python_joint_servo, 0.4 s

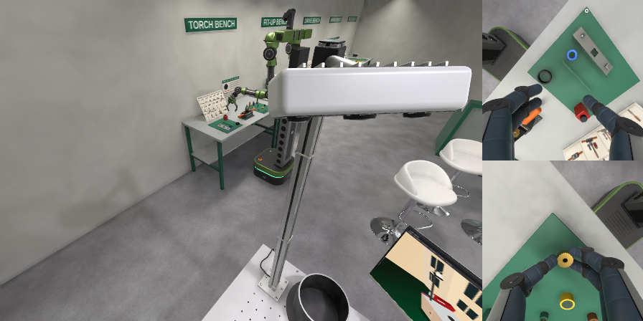R joints 21 -17 88 -21 -34 -147, 357 -351 825, 0 0 -100, -76 65 0, 14, tips 0 -15 144, 12 17 146, -12 17 146. L joints 26 -12 109 -11 -59 -163, 410 402 975, 0 0 -100, 76 65 0, 62, tips 0 40 146, 12 -39 147, -12 -39 147. Torso joints 824. Base. Camera -1057 2017 1866, 51 -62 -59, -77 -64 1
right.servo_j([0.369, -0.297, 1.534, -0.374, -0.600, -2.568])
right.gripper.move(0.014)
right.move_thumb(0.000, -0.015, 0.144)
right.move_index(0.012, 0.017, 0.146)
right.move_middle(-0.012, 0.017, 0.146)
left.servo_j([0.457, -0.201, 1.904, -0.184, -1.026, -2.852])
left.gripper.move(0.062)
left.move_thumb(0.000, 0.040, 0.146)
left.move_index(0.012, -0.039, 0.147)
left.move_middle(-0.012, -0.039, 0.147)
torso.move(0.824)
base.move(0.000, 0.000, 0.000)

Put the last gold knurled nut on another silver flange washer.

right.servo_j([0.145, -0.327, 1.608, -0.418, -0.674, -2.485])
right.gripper.move(0.000)
right.move_thumb(0.000, -0.001, 0.139)
right.move_index(0.012, 0.004, 0.142)
right.move_middle(-0.012, 0.005, 0.142)
left.move_index(0.012, -0.039, 0.146)
left.move_middle(-0.012, -0.039, 0.146)
